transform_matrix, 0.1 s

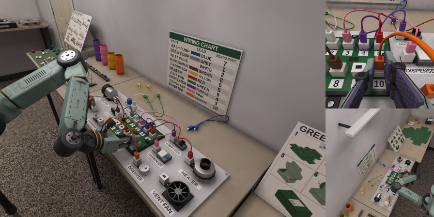R 631 -295 923, 89 -4 -46, -2 -100 3, 15. Base. Camera 341 -770 1450, 56 60 -57, 74 -67 3
matrix: 0.458 -0.025 0.889 0.631 0.015 -0.999 -0.035 -0.295 0.889 0.029 -0.457 0.923; gripper: 0.015
base: 0.000 0.000 0.000

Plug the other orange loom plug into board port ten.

matrix: 0.471 -0.021 0.882 0.632 0.017 -0.999 -0.032 -0.295 0.882 0.030 -0.470 0.923; gripper: 0.026
